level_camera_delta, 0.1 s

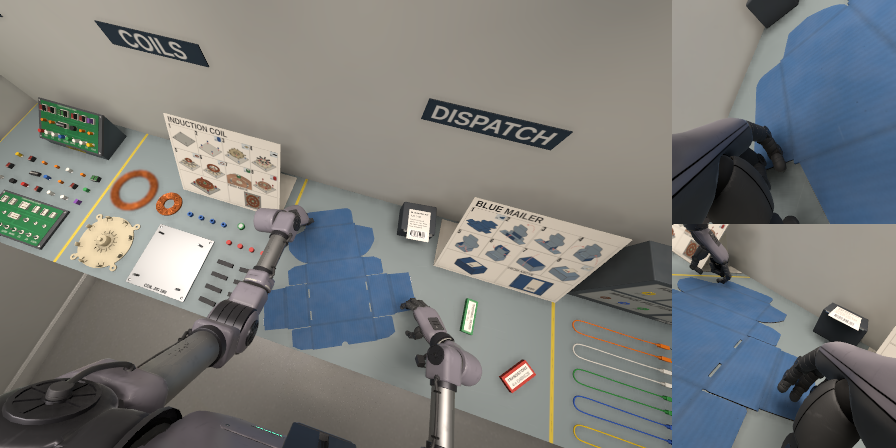R 228 885 13, -28 96 2, -4 -3 100, 63, tips 15 8 124, 24 86 125, 5 85 125, -14 86 122, -36 86 109. L -151 923 348, -23 97 10, -85 -15 -51, 28, tips 15 -16 108, 23 -74 109, 5 -44 75, -11 -40 66, -27 -38 60. Base. Camera 1788, 0 93 36, 100 0 0

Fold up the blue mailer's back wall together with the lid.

R501500500500500500501t500500500i500500500m500500500r500500500l500500500 L525501508500500500502t500500500i500496502m500500500r500500500l500500500 B500500500
